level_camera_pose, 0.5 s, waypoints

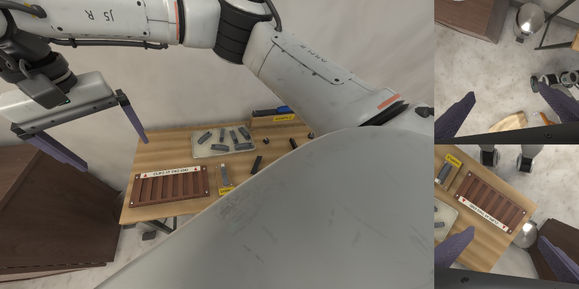R -245 284 202, 0 100 0, -82 0 -57, 128. L -549 187 -149, 0 100 0, 82 0 57, 128. Base. Head -35 52. Camera 1312, 0 79 61, 100 0 0
R439571301500600500418500443128 L363547213500600500582500557128 B500500500 E500500

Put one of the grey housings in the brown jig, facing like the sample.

R439571300500600500418500443128 B535497382
